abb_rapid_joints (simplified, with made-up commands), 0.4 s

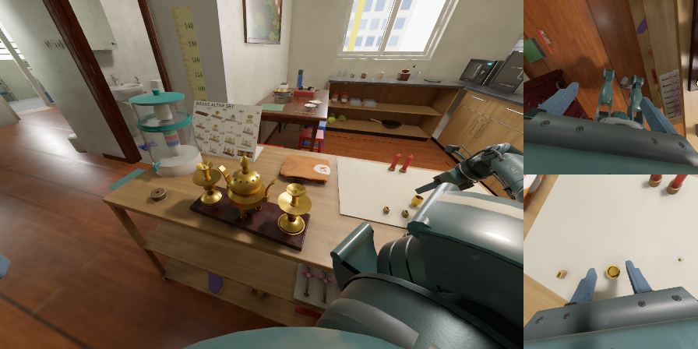R joints 113 113 -107 40 -75 72 -62, 127 -834 96, 45 -11 -88, -25 -97 0, 52. L joints 108 43 -65 118 -59 114 -95, 314 160 355, 0 0 -100, 0 -100 0, 110. Torso joints 335. Base. Head -37 36. Camera 99 -53 518, 65 -49 -59, -60 -80 0
T_ROB_R: MoveAbsJ [113.1,113.4,-106.8,40.5,-74.7,71.7,-61.7], v10, fine, tool0;
T_ROB_R: g_MoveTo 52.2;
T_ROB_L: MoveAbsJ [107.8,42.9,-65.2,118.4,-58.5,114.2,-94.6], v10, fine, tool0;
T_ROB_L: g_MoveTo 110.0;
Set_torso [334.5];
Set_base [0.0,0.0,0.0];
Set_head [-37.0,36.0];

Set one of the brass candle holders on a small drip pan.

T_ROB_R: MoveAbsJ [121.6,112.8,-119.3,35.9,-71.4,67.7,-66.1], v150, fine, tool0;
Set_head [-36.9,36.1];
